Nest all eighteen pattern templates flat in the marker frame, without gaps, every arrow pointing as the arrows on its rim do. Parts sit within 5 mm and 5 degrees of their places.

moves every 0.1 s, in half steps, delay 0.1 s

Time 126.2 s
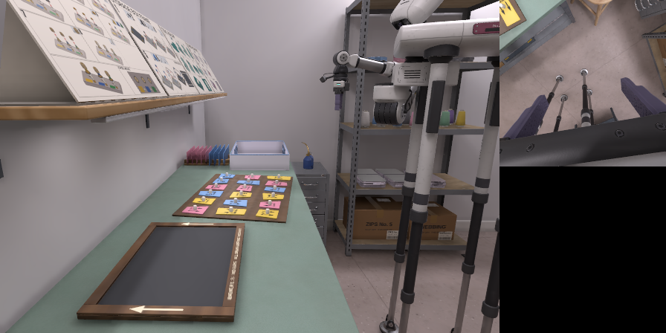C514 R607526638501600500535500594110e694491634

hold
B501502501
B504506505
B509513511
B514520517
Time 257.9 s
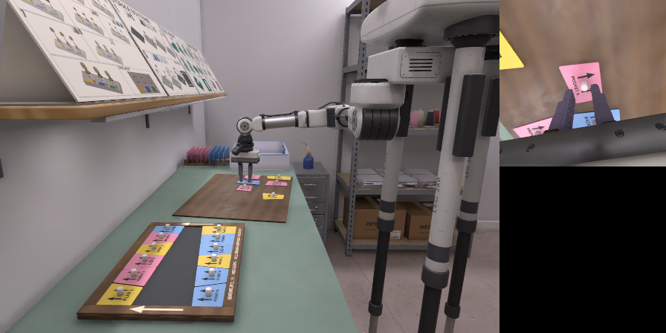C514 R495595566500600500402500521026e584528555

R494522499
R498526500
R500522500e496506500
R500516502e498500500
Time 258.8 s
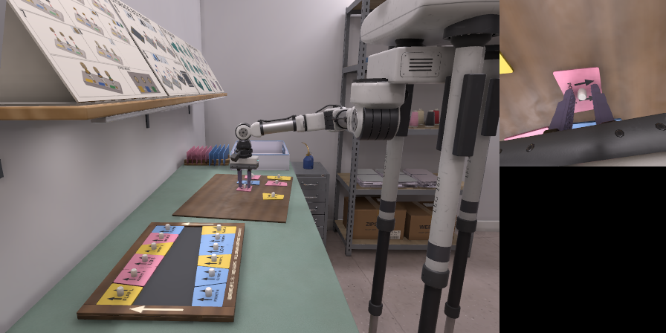C514 R494601567501600500402501521026e583529554

R500500500
hold
hold
hold
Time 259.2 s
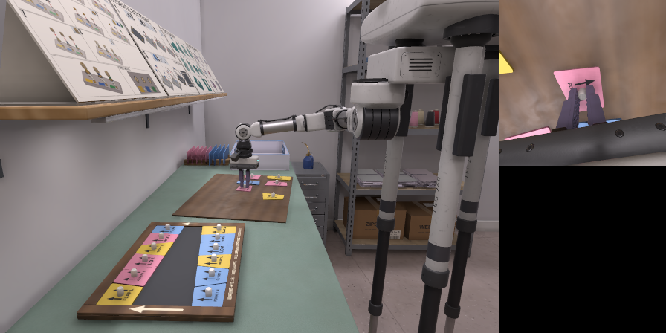C514 R494601567501600500402501521012e583529554

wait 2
R500490500
R500480498
R498470496
R497464492
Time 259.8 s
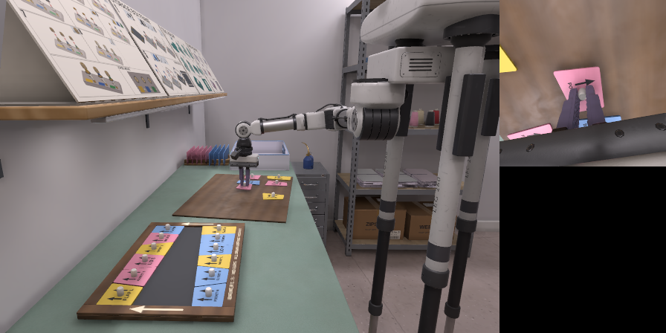C514 R494598566501600500402501521012e583529555

R491462475
R485466454
R476474429500498500500e484484500
R470482410500496500500e476488499
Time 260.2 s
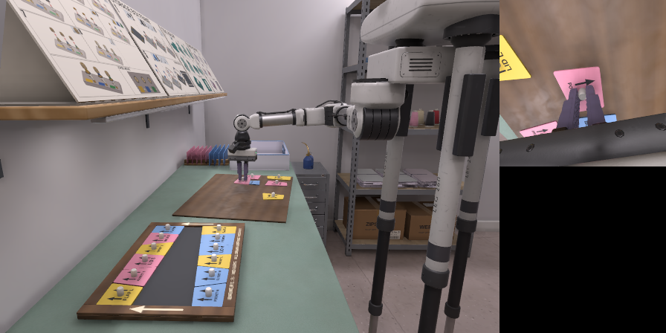C514 R491590557500600500402500520012e581525555

R465490391500494500500e462492499
R460494380498494500500e452496496
R459500372498494500500e438504493
R457500370500494500500e433500490
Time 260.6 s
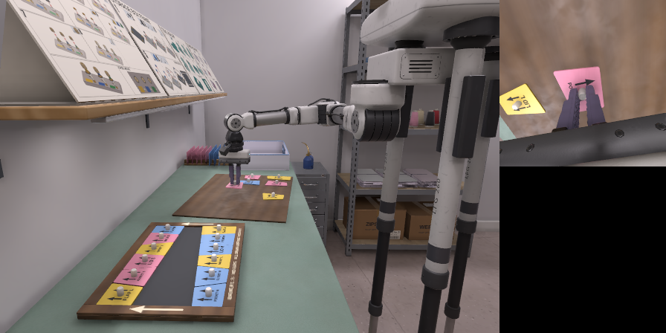C514 R483589533500600500401500516012e571523554

R457508368500494500500e423508485
R455506368500494500500e412506477
R455506368498494500500e409510471
R455506368498492502500e408510465
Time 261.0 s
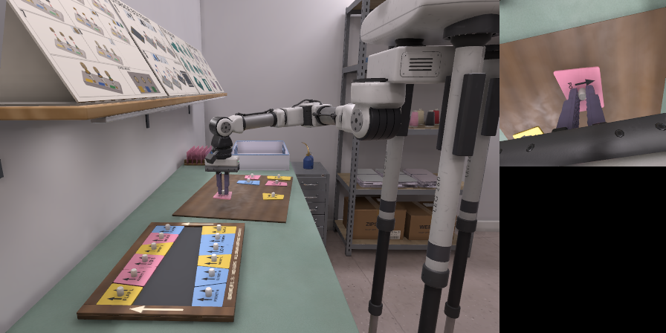C514 R474590505501600501401501512012e553525549

R455508370500492502500e405510456
R457510370500494500500e401506448
R456508376500494500500
R460506382500494502500
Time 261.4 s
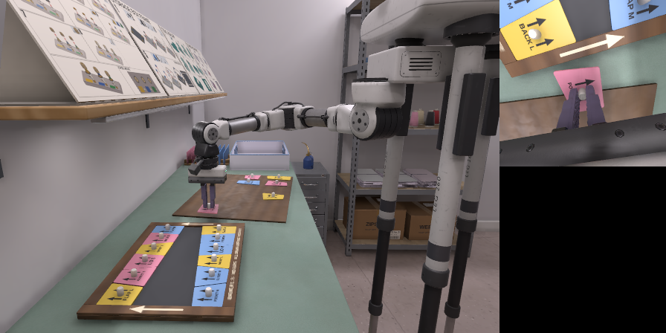C514 R466592478501600501400501507012e533527538

R464504395500494502500
R470504412e438504444
R477504439e457498459
R486504462498498500500
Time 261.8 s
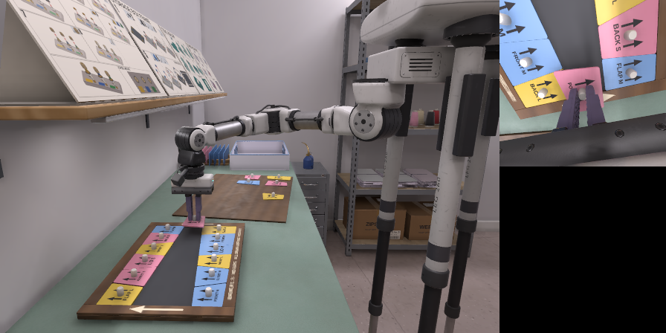C514 R459593459500600501400500504012e519528527

R492502481
R497498490
R498500496
hold
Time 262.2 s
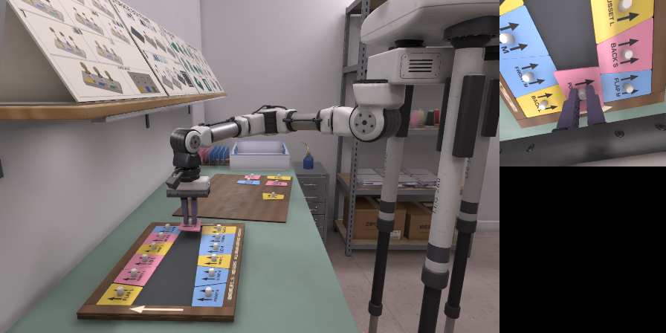C514 R458593456500600500400500503012e517528525

hold
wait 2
R500508498
R500516498
R500522498502498500500
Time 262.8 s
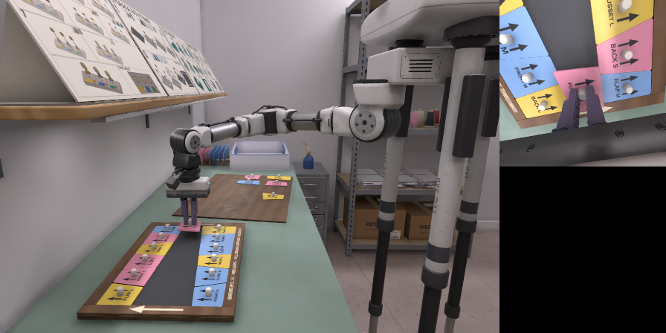C514 R458594456500600500400500503012e517529525

R500522500
R500520500
R500514502
R501508508
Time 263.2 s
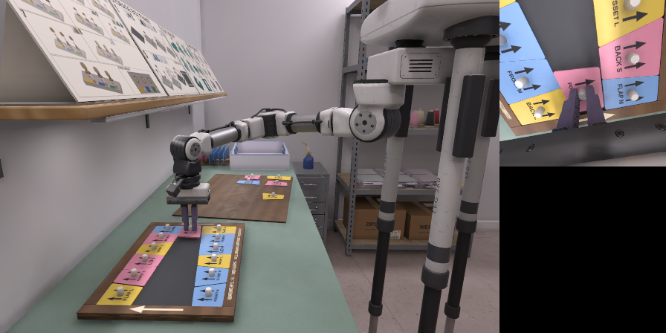C514 R458598456500600501400500502012e517531524

R500504514
R500502514
R501500512
R501500508
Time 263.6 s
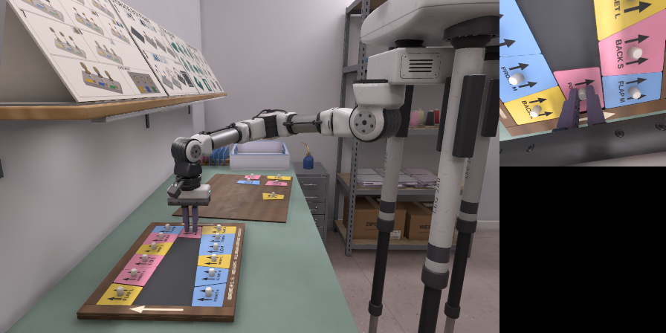C514 R458599459500600501400500502012e519532526

hold
R500500502
hold
R500500502500500500514
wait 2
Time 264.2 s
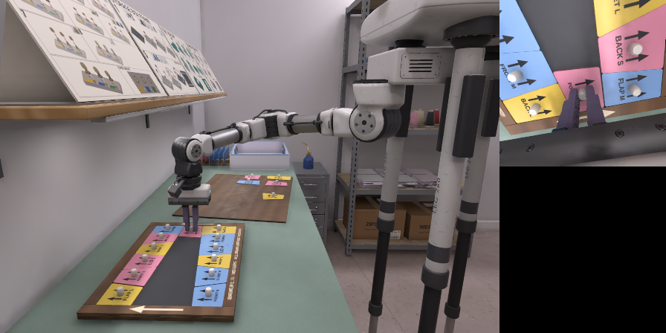C514 R458599459500600500400500503012e519532526

hold
hold
hold
hold
hold
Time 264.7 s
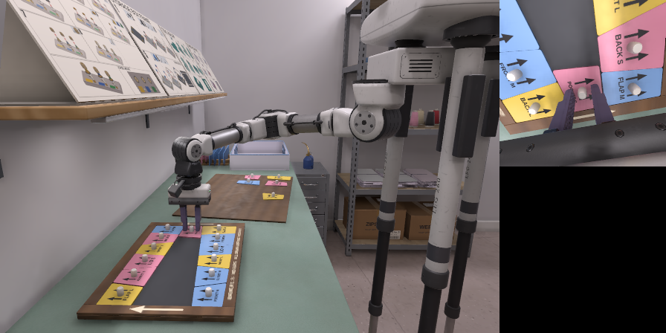C514 R458599459500600500400500502026e519532526

R500492500
R500482500
R502474502e500478502
R503470508500502500500e507478509
R507472525500506500500e514484516
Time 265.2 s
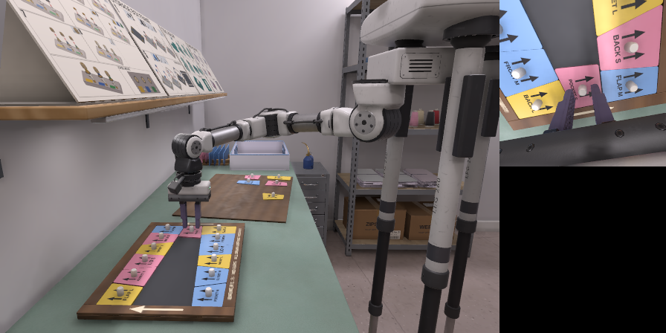C514 R458596459500600501400500502026e519530526

R515478544500514500500e527490527
R520486567500526500500e547492544
R526490588500538500500e560494552
R534496605500552500500e576500557
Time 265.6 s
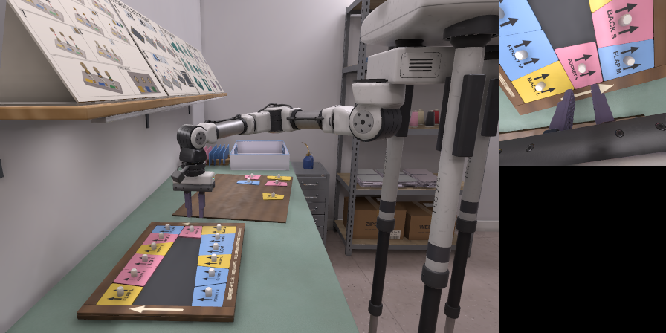C514 R462591471500600501401500516026e528527535

R537500615500566500500e584504556
R540502624500578500500e590502553
R541504630500586500500e593502547
R541504632500590500500e596504542
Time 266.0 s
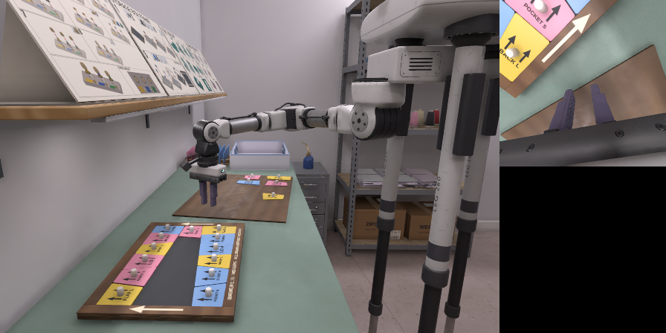C514 R469591495500600501422499562026e547527547

R540504634500592500500e591504533
R540504634500592500500e585500526
R541504632500592500500e576502519
R541502632500592500500e571500515
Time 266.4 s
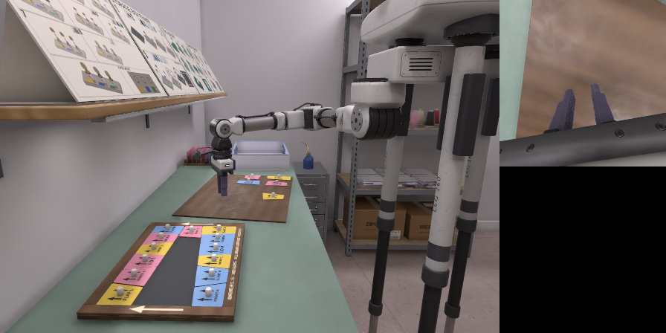C514 R476592520499600500469499595026e562528552

R540502634500592500500e563504510
R540502634500592500500e556504507
R541502632500592500500e546506503
R539502632500592500500e536504502
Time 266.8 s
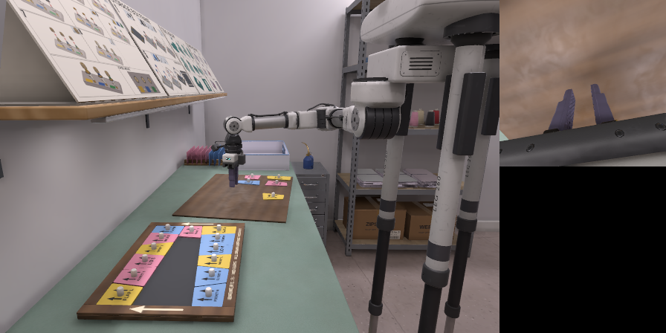C514 R486592551500600500543500590026e578529554

R539502632500592500500e526502501
R541504632500590500500e518502500
R541504630500588500500e504502500
R538506621502582500500e496504500
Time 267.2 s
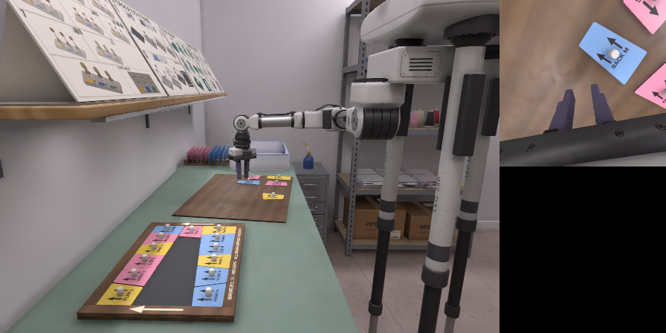C514 R494593579500600500590500544026e581530554

R533506613502574500500e484502500
R529506598502560500500e478502499
R524504583500546500500e472500499
R517504558500530500500
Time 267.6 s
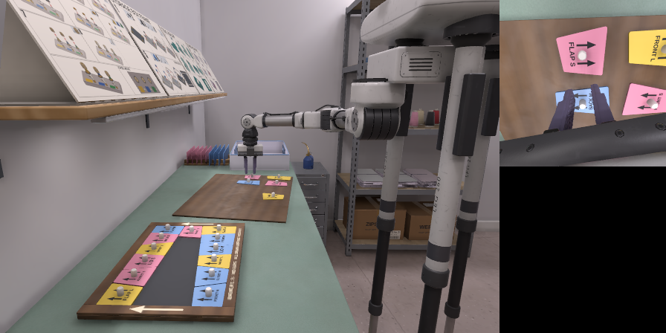C514 R501594602500600500600500494026e577530554

R510504537502516500500
R502502518502506500500
R501500508502502500500
hold
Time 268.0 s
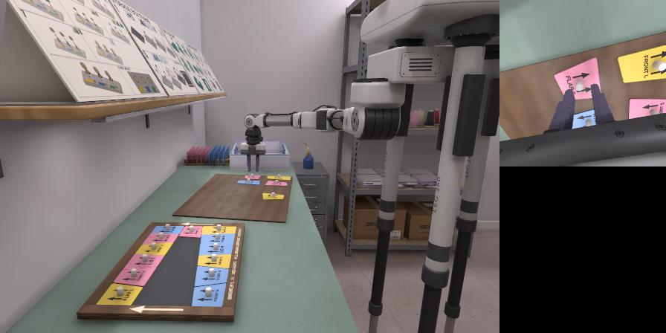C514 R503595609500600500599500483026e575530554

hold
hold
R496508502500500498500
R492516503
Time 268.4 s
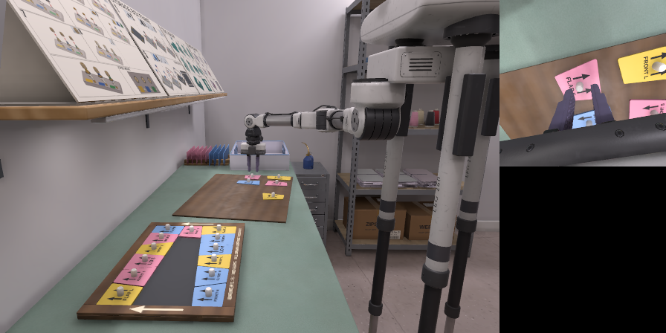C514 R503595610500600501599500483026e574530554

R492524503
R498526502
R500522500
R500514500
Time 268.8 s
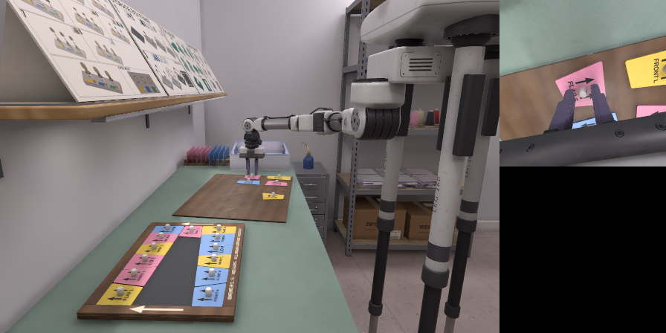C514 R502600610500600500599500483026e572533553

R500508500
hold
hold
R500500500500500500474
hold
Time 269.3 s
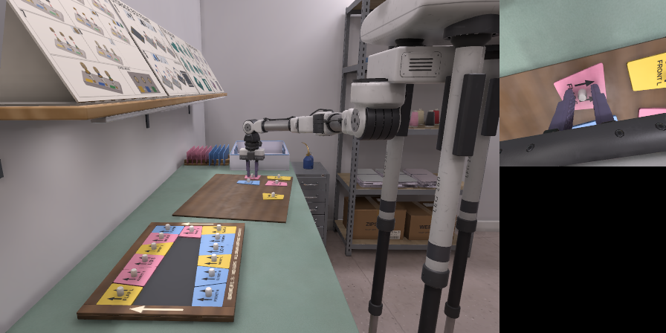C514 R502601610500600501599500483026e572534553

hold
hold
hold
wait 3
R500490500
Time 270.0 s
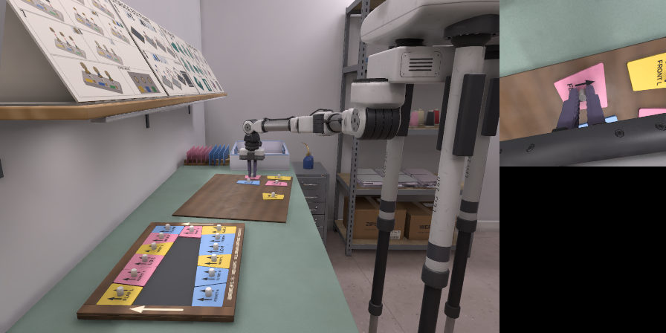C514 R502601610500600501599500483012e572534553

R500480500
R498468496
R497462490e510476503
R493462473500496500500
